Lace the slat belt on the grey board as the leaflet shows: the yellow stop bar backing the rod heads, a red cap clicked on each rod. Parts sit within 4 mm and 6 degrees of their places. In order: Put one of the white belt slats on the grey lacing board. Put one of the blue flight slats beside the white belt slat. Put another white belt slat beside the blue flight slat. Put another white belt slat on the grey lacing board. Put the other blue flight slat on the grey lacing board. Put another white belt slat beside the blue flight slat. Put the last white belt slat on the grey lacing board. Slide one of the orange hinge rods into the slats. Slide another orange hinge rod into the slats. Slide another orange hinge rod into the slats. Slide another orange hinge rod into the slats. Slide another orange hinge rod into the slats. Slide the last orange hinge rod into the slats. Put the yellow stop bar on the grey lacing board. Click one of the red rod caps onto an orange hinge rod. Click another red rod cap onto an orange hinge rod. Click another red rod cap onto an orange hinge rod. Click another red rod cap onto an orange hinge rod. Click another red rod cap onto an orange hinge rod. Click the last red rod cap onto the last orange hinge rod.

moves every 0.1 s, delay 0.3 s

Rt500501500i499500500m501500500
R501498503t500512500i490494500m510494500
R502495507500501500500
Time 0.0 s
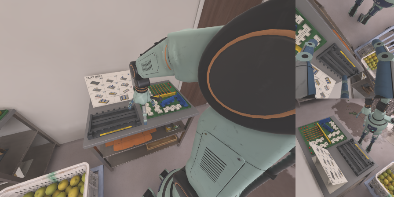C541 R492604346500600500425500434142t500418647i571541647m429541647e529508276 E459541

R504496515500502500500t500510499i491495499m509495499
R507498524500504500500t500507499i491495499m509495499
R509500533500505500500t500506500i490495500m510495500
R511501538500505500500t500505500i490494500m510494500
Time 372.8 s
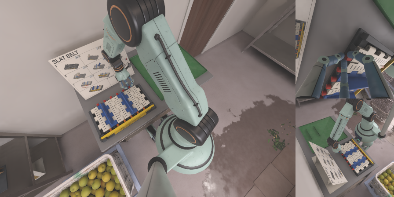C567 R463658344521595477551469420010t500492647i514508647m486506646e492534320 E466568

Rt500506495i486492493m513495494
Rt500507495i486493492m513495493
Rt500506497i487494493
Rt500505497
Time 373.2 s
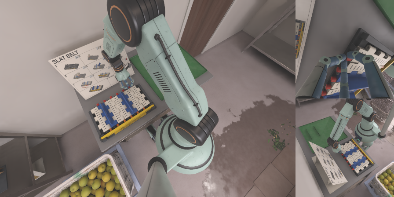C567 R463658344521595477551469420004t500497644i513506646m488504645e492534320 E466568

Rm513496494
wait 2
R499500502i487495493
R498500503
R499501504
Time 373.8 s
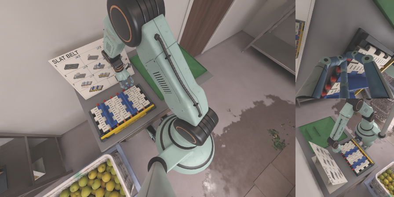C567 R463658344521595477551469420003t500497644i512505645m488504645e492534320 E466568

R499501504
Rt500504498
Rt500504498i488493493
Rt500501499i491495495m511497495
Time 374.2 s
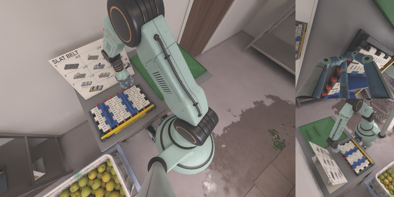C567 R463658346521595477551469420003t500498643i512506645m488504645e492535320 E466568

Rt500498501i495497498m507500498
Rm507500497
Rm506499497
Ri494497497
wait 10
R501500500
R503500499
R504501500
R504501500
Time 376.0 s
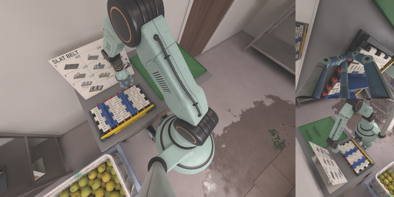C567 R463658346521595477551469420005t500497644i512507646m487505646e492535320 E466568

hold
hold
hold
R502501501
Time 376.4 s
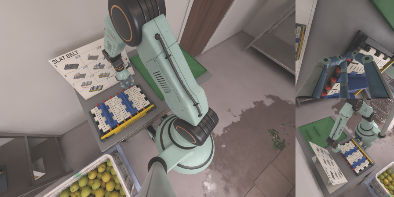C567 R464658345521595477551469420005t500496644i512506646m487504645e493534320 E466568

hold
R502500501
hold
hold
R500501500
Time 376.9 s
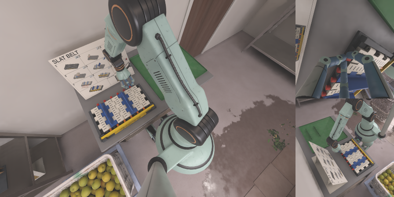C567 R465658346521595477551469420005t500496644i512506646m487504645e493534320 E466568

Ri495498498m505499498
Ri498499500m502500500
Rt500499500i501501500m499501500
R500501501t500496500i503502500m497502500
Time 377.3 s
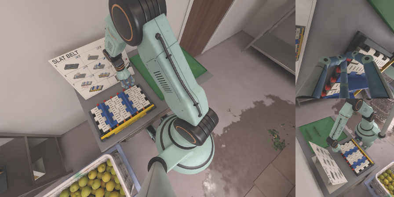C567 R465658346521595477551469420005t500496644i512506646m487504645e493534320 E466568

R500499501t500494501i505503500m496503500
R500490501t500486501i508505500m492507500
R501479501t500487502i505503501m493507501
R505470502t500490501i501502500m498504501
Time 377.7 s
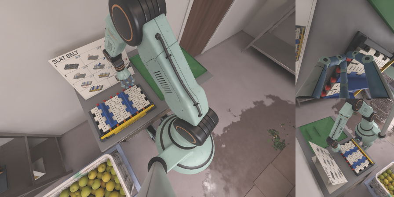C567 R465658346521595477551469420009t500494644i514507646m484505645e493534320 E466568

R510465504m502500501
R516465507i499500500
R520467508m502499500
R519473507
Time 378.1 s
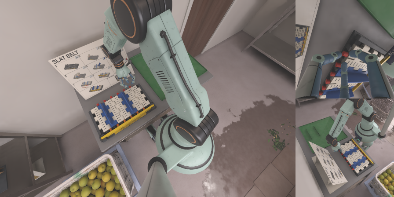C567 R467646347521595477551470420028t500480646i519511646m479511647e498528317 E466568

R515479505
R507489503
R502497501t500499501
hold
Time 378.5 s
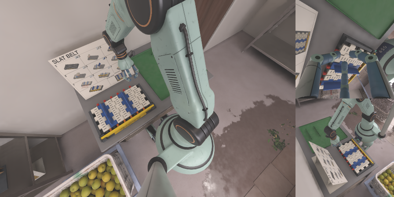C567 R475634350521595477551470420027t500479646i518511646m481511647e506521313 E466568

hold
hold
hold
hold
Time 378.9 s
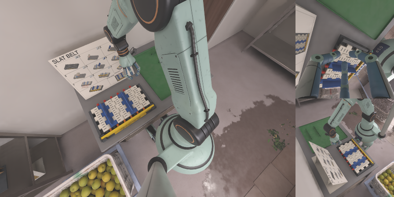C567 R476634350521595477551469420027t500478647i518511646m481511647e506520313 E466568

hold
hold
hold
hold
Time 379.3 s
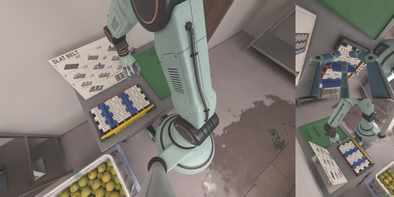C567 R475634350521595477551469420027t500478647i518511646m481511647e506520313 E466568

hold
hold
hold
hold
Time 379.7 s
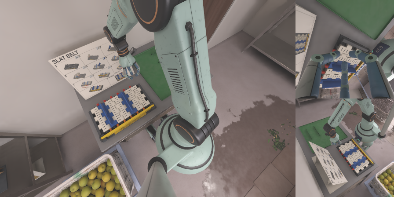C567 R475634350521595477551469420027t500478647i518511646m481511647e506520313 E466568

done
